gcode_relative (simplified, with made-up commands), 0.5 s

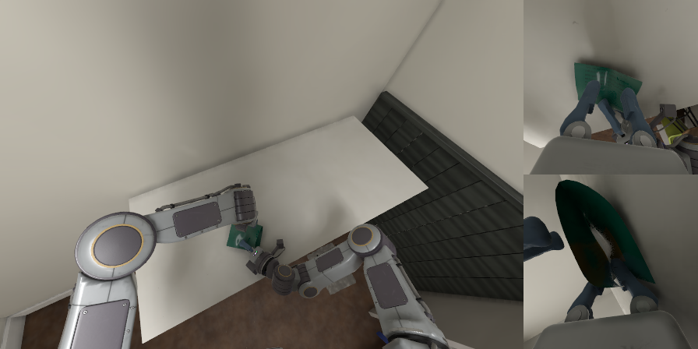R 323 45 938, 65 64 -42, -30 -29 -91, 1. L 387 28 992, 0 0 -100, -37 -93 0, 31. Base. Head -6 60. Camera 226 -7 1602, 49 -5 -87, -10 -99 0

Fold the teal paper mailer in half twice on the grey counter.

T1 G91 G1 X0.0 Y0.0 Z0.0 A0.0 B0.0 C0.0 S0.0
